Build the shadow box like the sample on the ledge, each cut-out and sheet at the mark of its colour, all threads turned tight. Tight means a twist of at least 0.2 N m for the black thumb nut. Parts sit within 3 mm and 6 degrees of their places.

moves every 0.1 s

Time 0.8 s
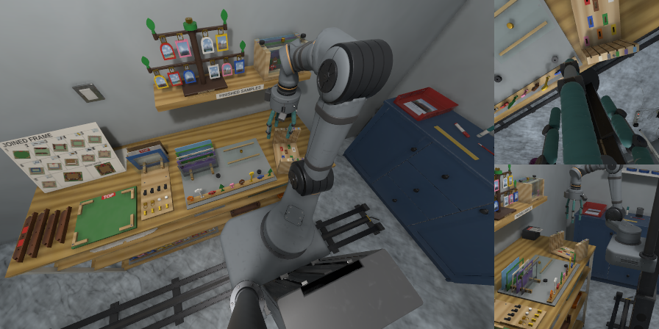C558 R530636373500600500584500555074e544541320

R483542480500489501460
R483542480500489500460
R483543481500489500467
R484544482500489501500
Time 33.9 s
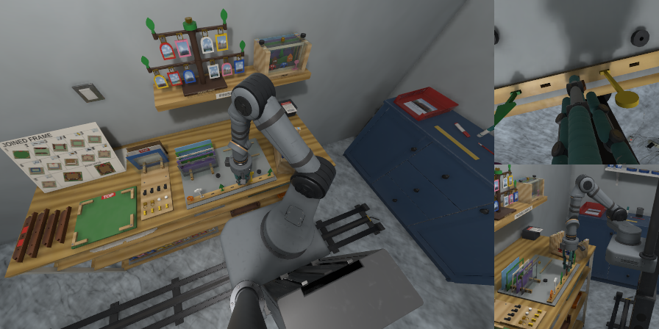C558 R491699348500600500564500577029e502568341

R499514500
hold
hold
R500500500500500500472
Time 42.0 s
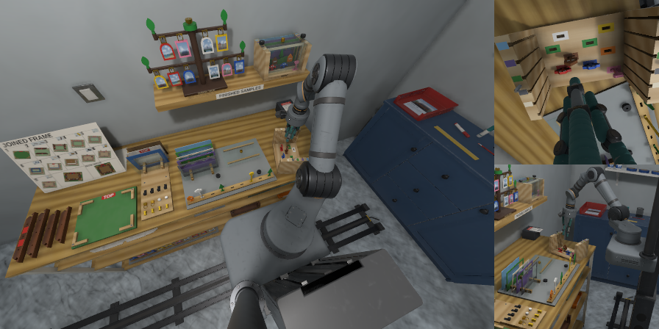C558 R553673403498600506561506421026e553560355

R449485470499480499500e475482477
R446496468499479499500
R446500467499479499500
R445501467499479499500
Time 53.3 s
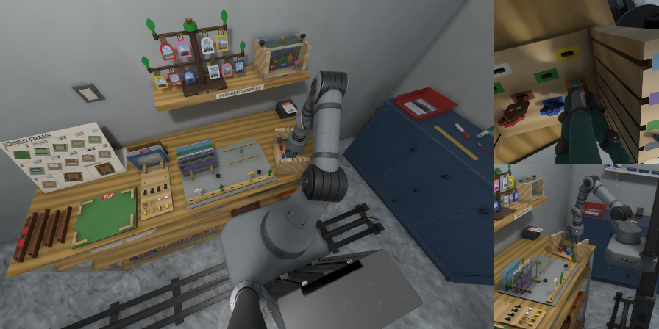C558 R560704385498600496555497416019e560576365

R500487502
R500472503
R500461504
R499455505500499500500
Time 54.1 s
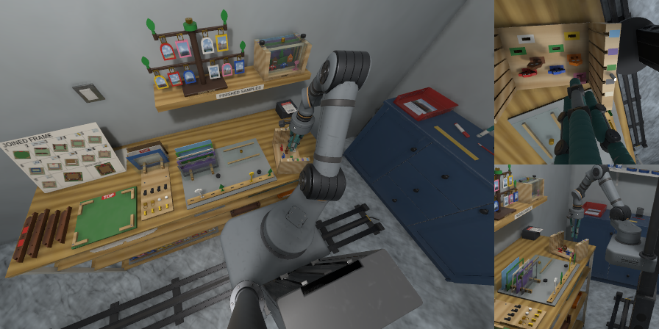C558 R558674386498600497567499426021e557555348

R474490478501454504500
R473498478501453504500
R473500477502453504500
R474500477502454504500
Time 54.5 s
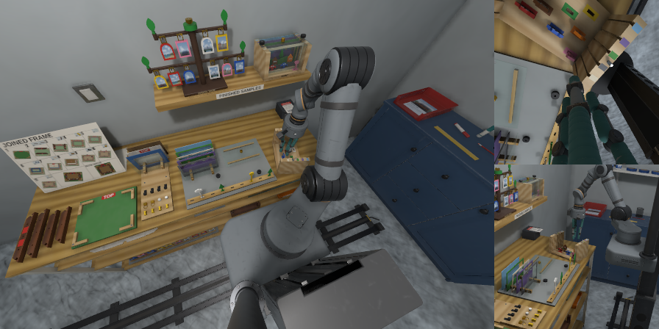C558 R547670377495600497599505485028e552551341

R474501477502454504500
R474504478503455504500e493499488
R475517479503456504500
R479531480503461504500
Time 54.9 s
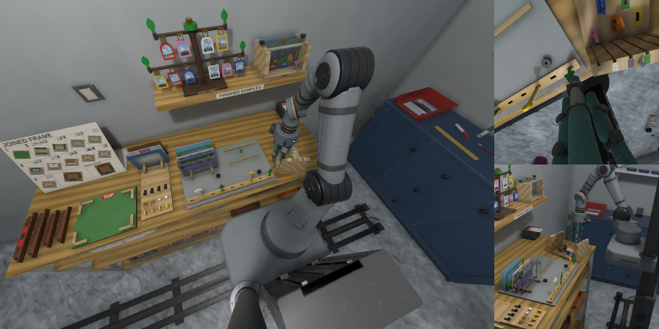C558 R534673366492600497581508558028e548550337

R486537487502474503500
R494533494501488502500
R499520499
hold
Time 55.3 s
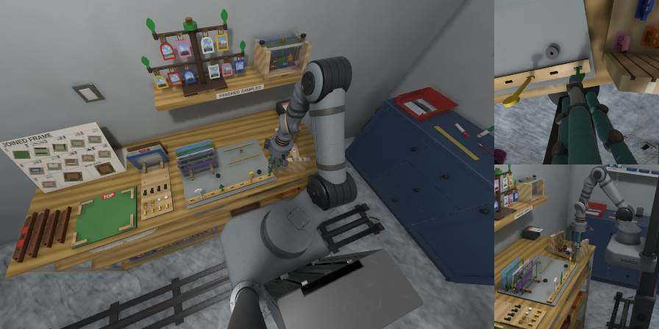C558 R531686362490599496564509577028e545558343

hold
hold
hold
hold
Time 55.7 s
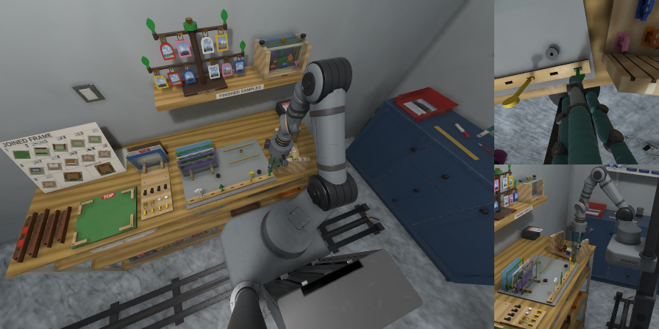C558 R531686362490599497564509576028e545558343

R499510500
R499519499500499500500
R500524500
R500525500
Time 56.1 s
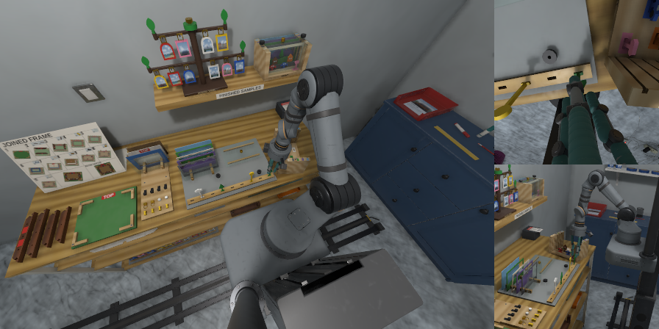C558 R530694362490599496563509577028e544564347

R500523500
R500520500
R500512500
hold
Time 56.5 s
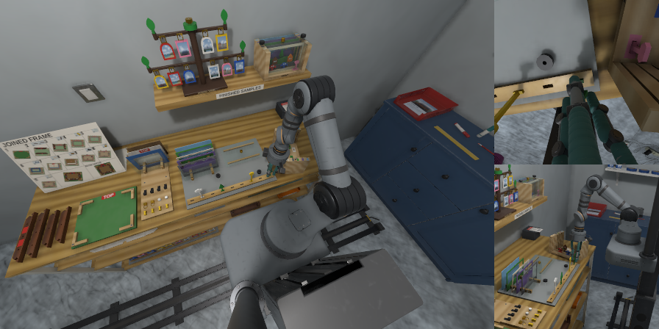C558 R530701362490599496563509577028e544572349

hold
R500499500500500500472
hold
hold
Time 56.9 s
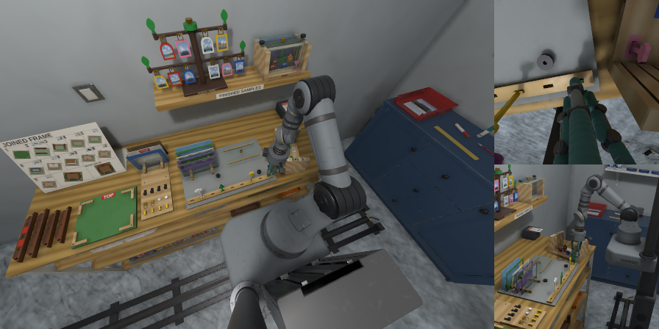C558 R530701362490599497563509577019e544571349

hold
hold
hold
hold
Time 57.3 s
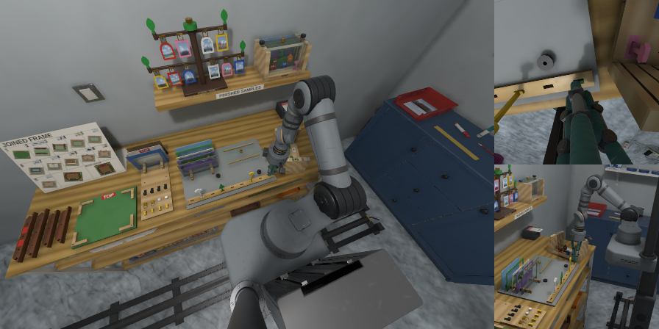C558 R530701362490599497563509577012e544571348

hold
hold
hold
R501486500
R500469500
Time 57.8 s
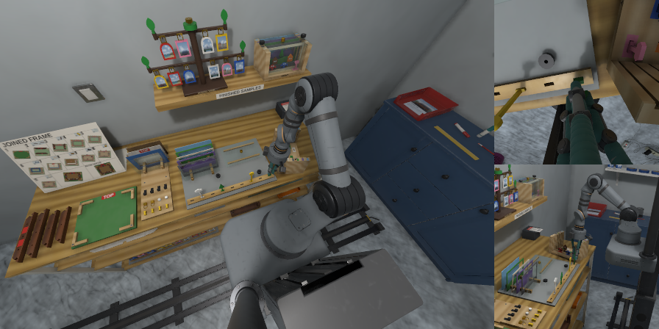C558 R530699362490599497563509577011e544569348

R500453500
R500442502500502499500
R505439507499508499500
R511443514499516499500
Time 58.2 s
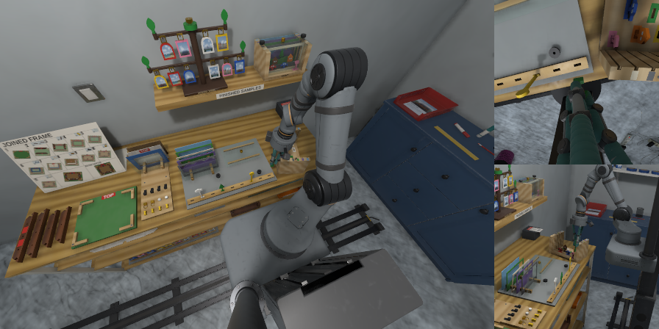C558 R531675364489599498567509574011e547551337

R520455525500528500500
R528469535501539501500
R532485540501545503500
R532495542501546503500e518507511
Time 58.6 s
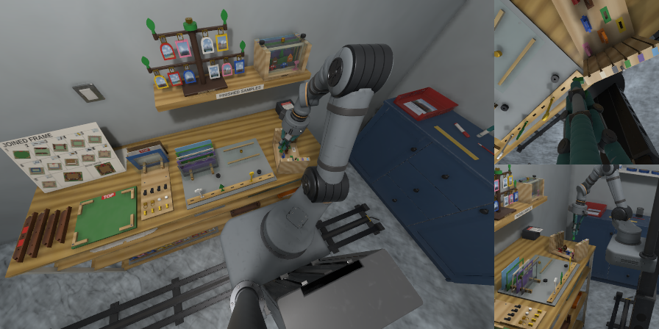C558 R543661379487599505597512521011e554547332

R532500541502546504500e517509514
R532500540502546505500e515509515
R532500541502546507500
R531502542501545508500
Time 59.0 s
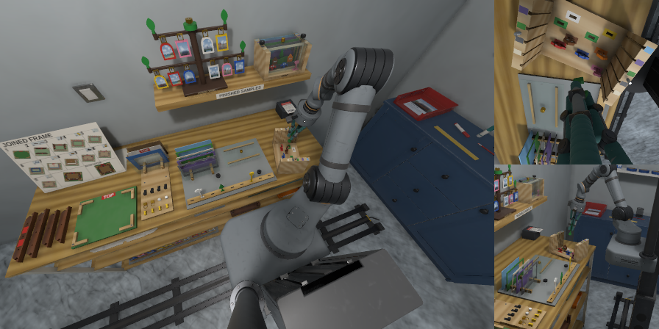C558 R557661396485598515587520456011e561551339

R531512542501544508500
R528525542501540508500
R519541534501528506500
R510553525501515503500
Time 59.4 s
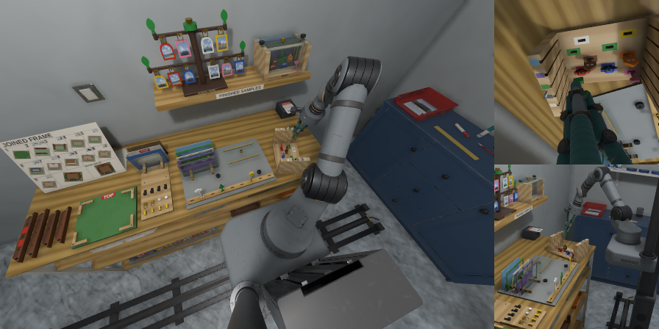C558 R566675412483596522553527420011e568561352

R504557518502507501500
R501553512
R500544506
R500532502501499499500
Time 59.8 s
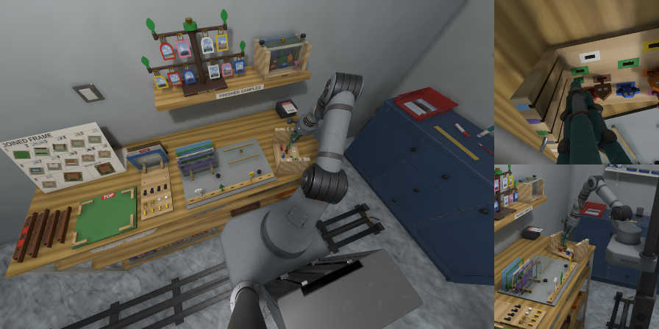C558 R567695416483596523550529418011e571577363

R500517500
hold
R499500500
hold
hold
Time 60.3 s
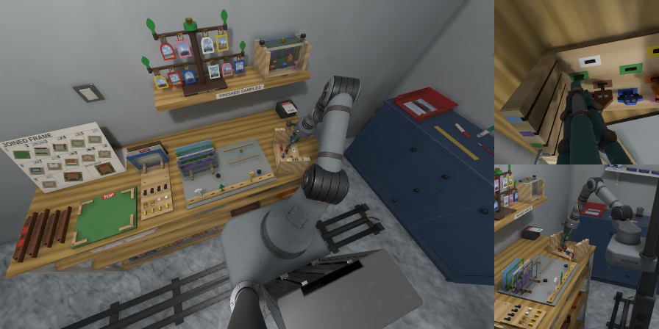C558 R567698416484596524550529418011e571580365

R500501501
R500502502501500500500
R499503502
R500502501
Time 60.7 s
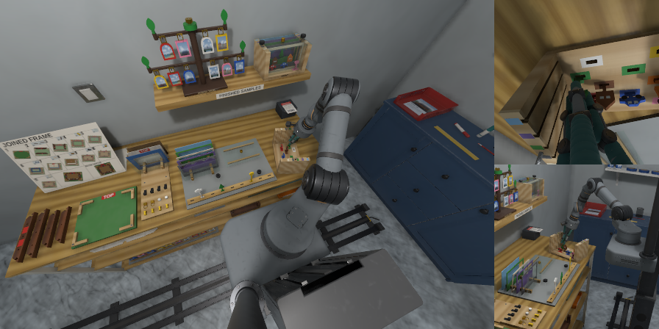C558 R567699417484596524550529419011e571581365

R500502500
R500502500
R501502500
R503503500
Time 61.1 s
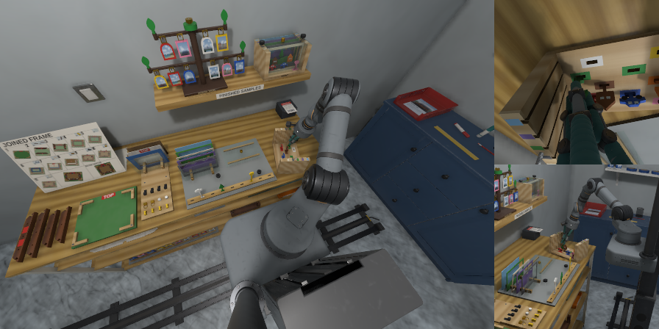C558 R567699417483596524550530419011e571581365

R504503500
R504503499500501499500
R503503498
R501502497500500499500
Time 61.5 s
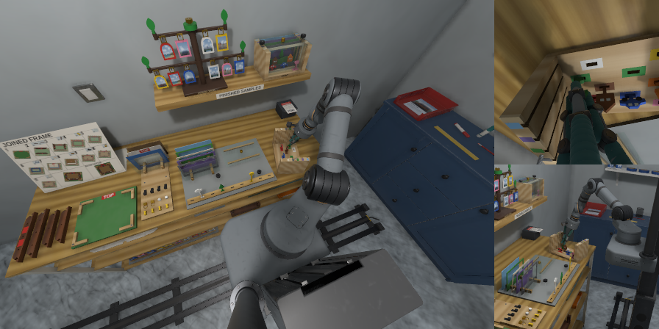C558 R568699417484595525550530419011e572581365

R500502496500500498500
R500502497499500497500
R499504498498500496500
R498504501498500494500
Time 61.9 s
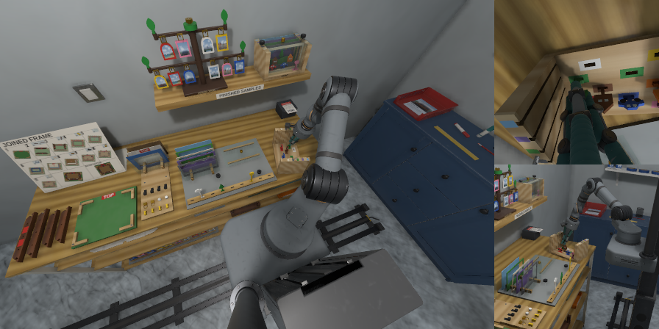C558 R567700416488596524551527418011e570581366

R498503501
hold
hold
R499501501499500497500
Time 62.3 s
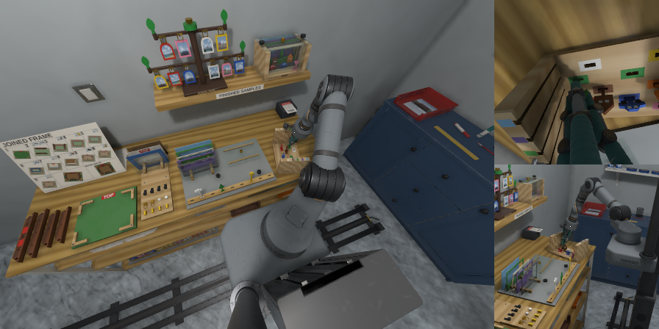C558 R567701416490597523552525418011e567581367

R497503502497500494500
R496504503496500494500
R497504503495500495510
R498503502497500497508
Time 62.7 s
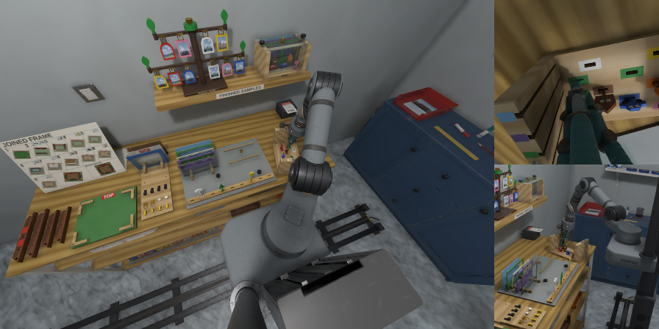C558 R565702417499599516554514417014e560580372

hold
hold
R500499500
hold
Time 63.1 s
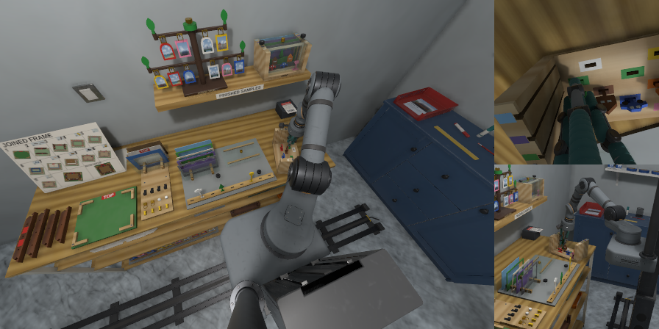C558 R565702417499599517554514417022e559581372

hold
hold
hold
hold
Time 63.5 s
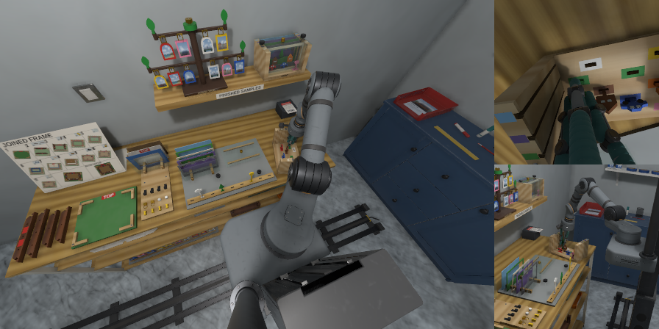C558 R565702417499599517554515417020e559581372

hold
hold
R500487498
R500474495
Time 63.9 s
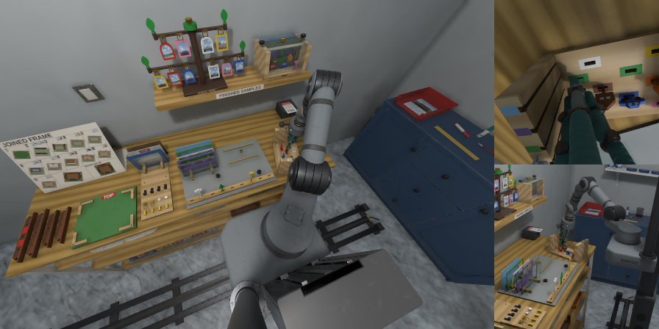C558 R565700417499599517554515417020e559579371

R501466493
R500463492500499500500
R496456489500497500500
R489452483499494499509
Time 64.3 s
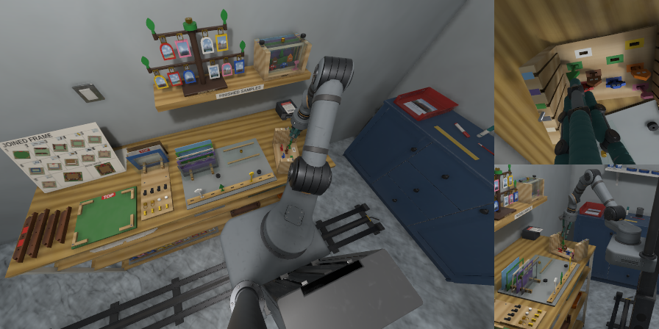C558 R564681412499598518556515419020e558566363

R476457474498487498500
R462470467497481497500
R452484465497476496500
R447495464497473496500
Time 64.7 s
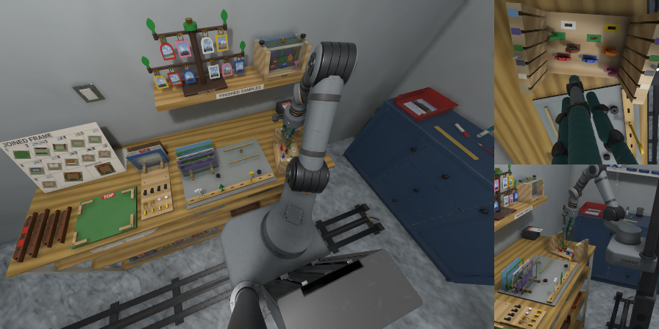C558 R548669399499599515578510439029e548553350

R445500463496472496500
R446501462496471496500
R446501462497472497500e472492484
R446501462497472498500
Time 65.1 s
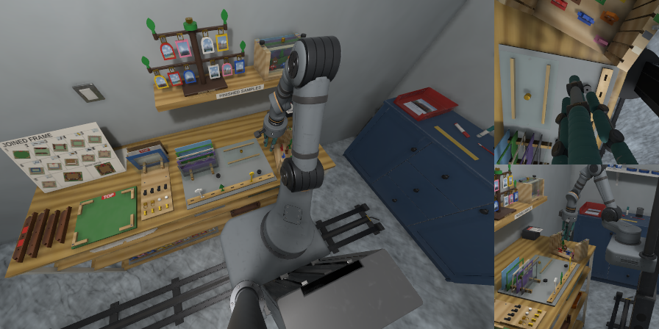C558 R525669382500599511597503476029e534548343

R448500462496472498500
R447500463496472498500
R446501463497473498500e473499486
R446501463497472498500e477502486
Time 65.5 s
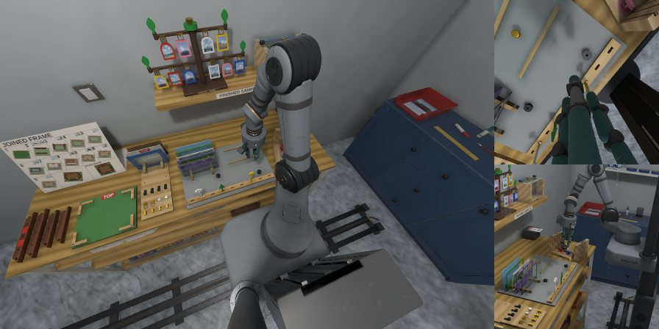C558 R502670366500600508598498518029e522546336

R447500462496472499500e475503487
R447500462496472500500
R445502463496472500500
R446506464496473500500
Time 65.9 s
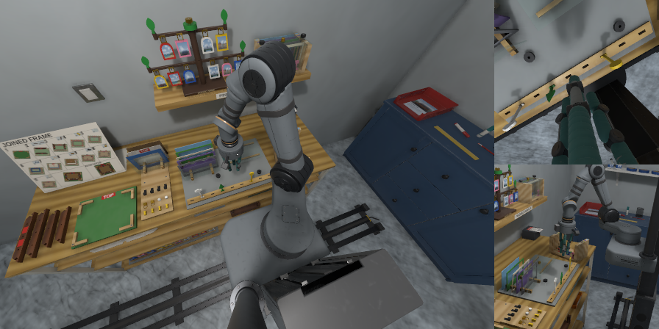C558 R479670349500600503582498557029e508546330

R451518466497475500500
R459530471498479500500
R473536482498487501500
R487533492498494501500
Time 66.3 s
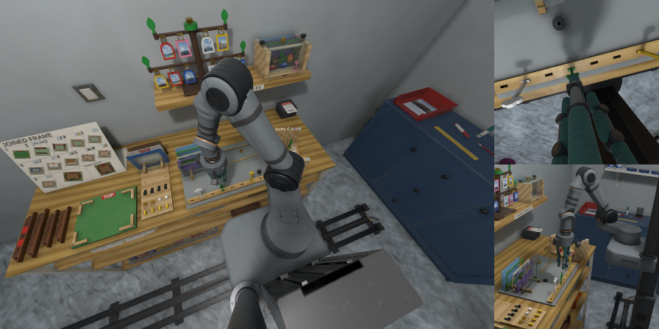C558 R465682339501600501565499576029e489553329

R497519498
R500506500
hold
hold
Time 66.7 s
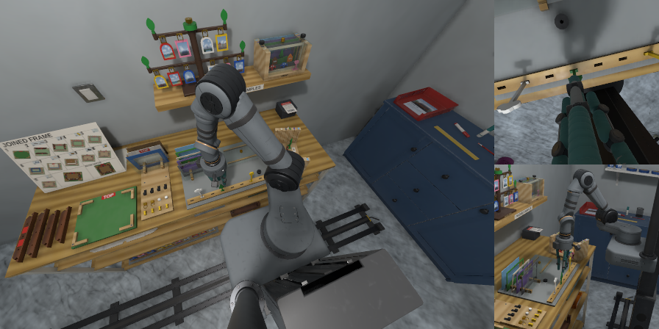C558 R464685339500600500564500577029e484557331

R501510499500500501500
R502520497501500501500
R501524498
R499525499e489521504
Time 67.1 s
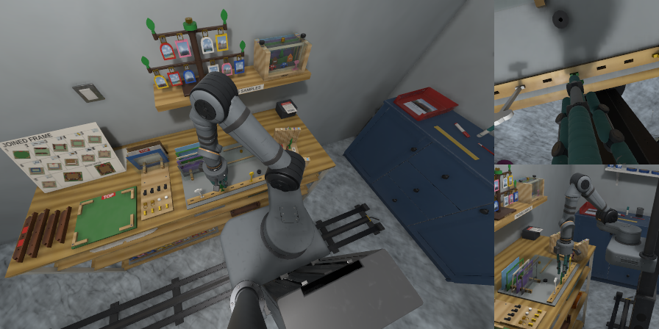C558 R465694338500600501564500577029e480562332

R500524500e494523505
R501521500e496519504
R500512500500500501500
hold
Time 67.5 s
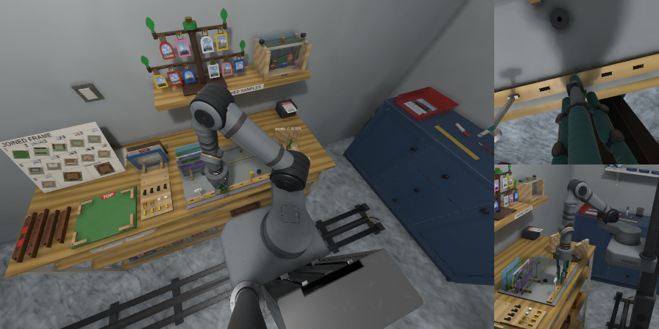C558 R465700338499600501564500577029e477569333

hold
R501500500500500500472
hold
hold
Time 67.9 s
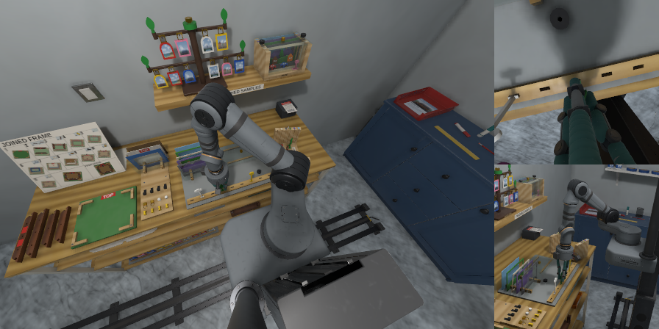C558 R465701338499600501564500577017e477569333

hold
hold
hold
hold
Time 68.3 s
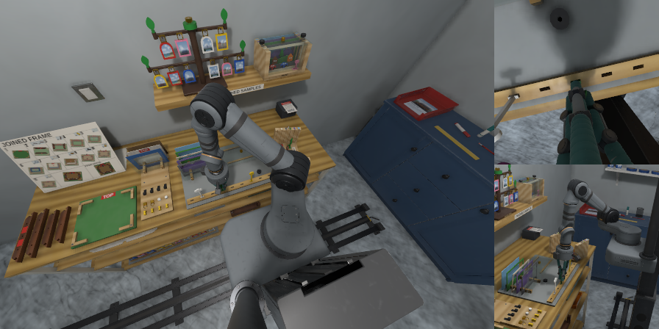C558 R465701338499600501564500577012e477569333

hold
hold
hold
R500485500
R500468500
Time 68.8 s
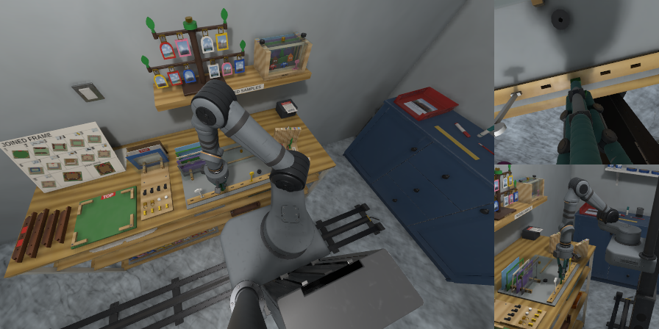C558 R465696338499600501564500577011e479567332

R500453500
R502443501500501500500
R509438505499505500500
R520442511498510500500
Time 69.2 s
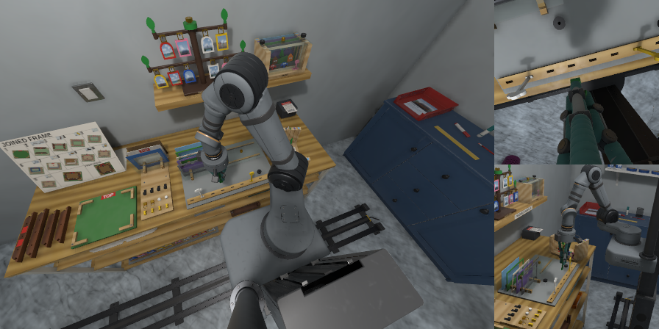C558 R466675339498600501566501575011e496550327

R535456519498517500500
R547470526497523500500
R554484530497527501500
R556495532497529501500
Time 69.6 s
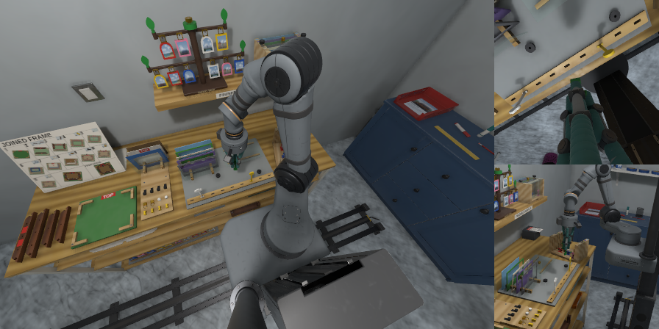C558 R487660351495600497589506545011e519543326

R557500531496530501500
R557501531496529500500
R557501532497529500500
R556500532497529499500
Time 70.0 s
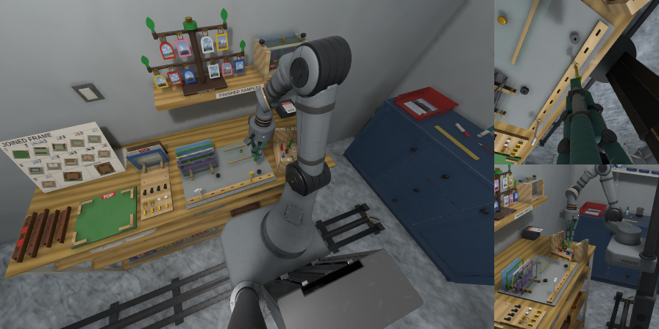C558 R512660365491599494600509502011e533544331

R557500532496529499500
R556501531496528499500
R557501531495529499500e533511522
R557500532495529499500
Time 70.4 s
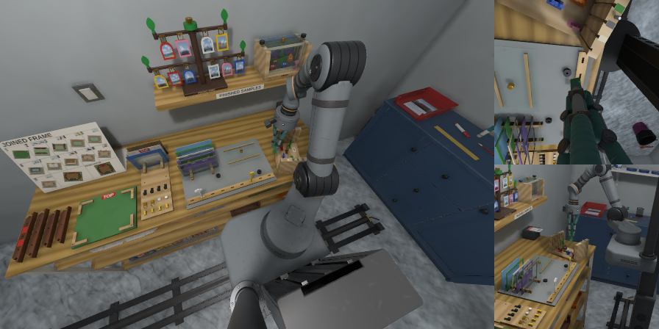C558 R533661376489599490593507465011e547548340

R557501532495529499500
R555503531495528498500
R553511530495527498500
R549522528495524498500
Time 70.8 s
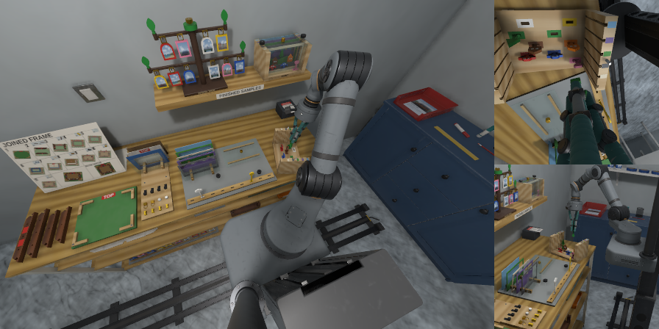C558 R560664392484598486566500425011e560558352

R536540521497518498500
R520554513499510498500
R506558506500504498500
R500556502
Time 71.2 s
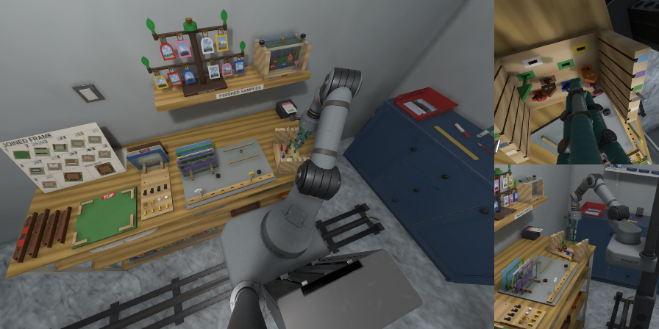C558 R568687396483597484555496417011e568574364

R498544501
R498532500
R498517500
hold
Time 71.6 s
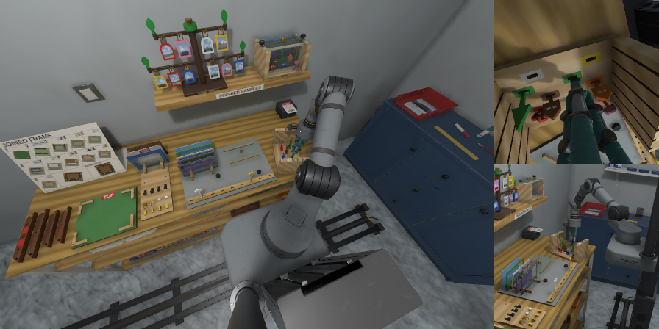C558 R568698396484598485555497417011e569583369

hold
hold
R500502500501500500500
R500504501
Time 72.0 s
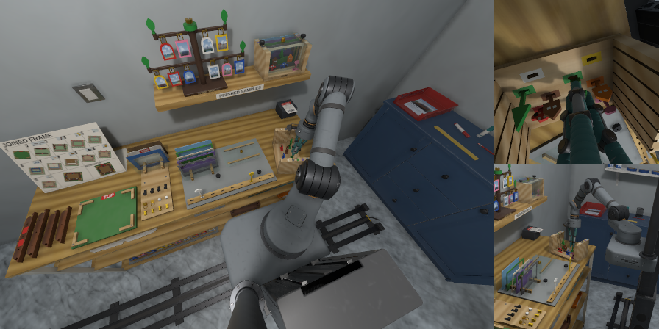C558 R568699396484598486555497417011e569583369

R500503501
R500502500
R501501500
R502501500
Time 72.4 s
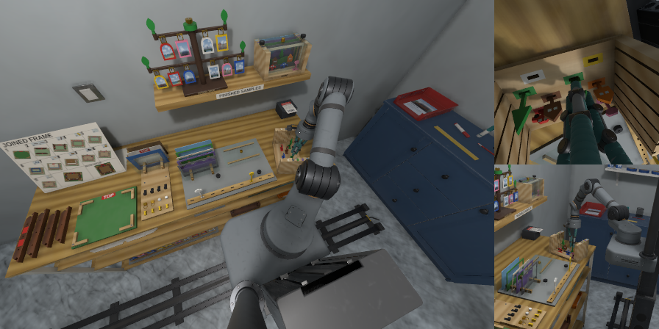C558 R568700397484598487555497417011e569583369

R503501500
R503501501
R502500502
R500500503
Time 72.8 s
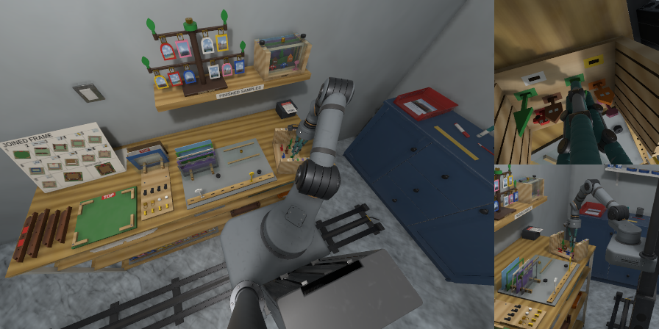C558 R569700397484598486555497417011e570584369

R499501503501499498500
R499501502501499497500
R498502501501500495500
R497503500502500494500
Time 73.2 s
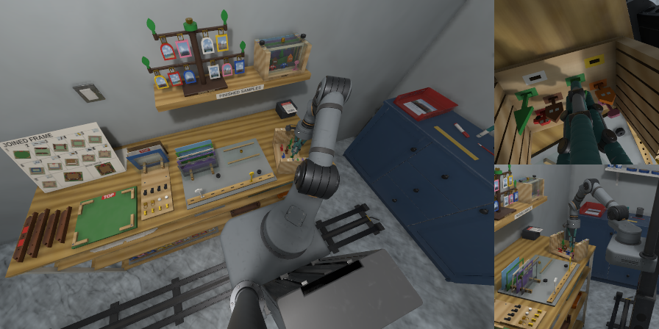C558 R568700397489599487555495417011e568583370

hold
R499501501501500499500
hold
hold
hold
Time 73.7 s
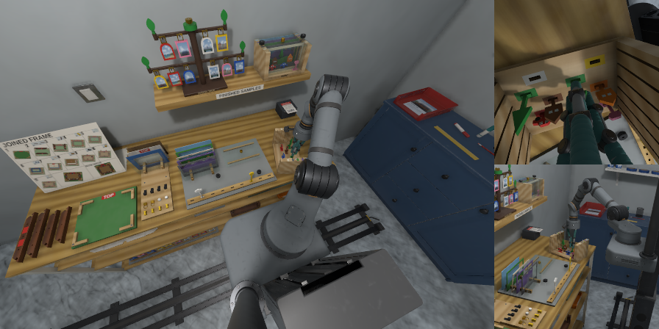C558 R568701397491599488555495417011e566582370

R499502500502500498500
R497504499504500496500
R497504498505500495500
R497503498505500496510
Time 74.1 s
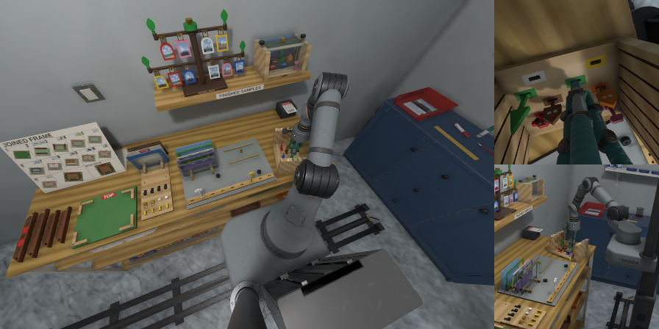C558 R567702396497600493555496416011e563580369

R498502499503500498508
hold
hold
hold
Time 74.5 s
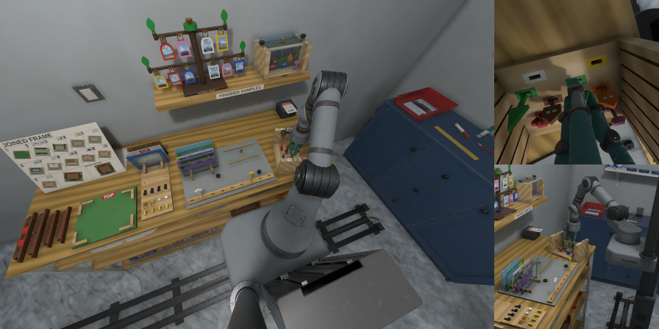C558 R566702396498600496555498416020e562578369

hold
hold
R500486500
R501472500e500481486
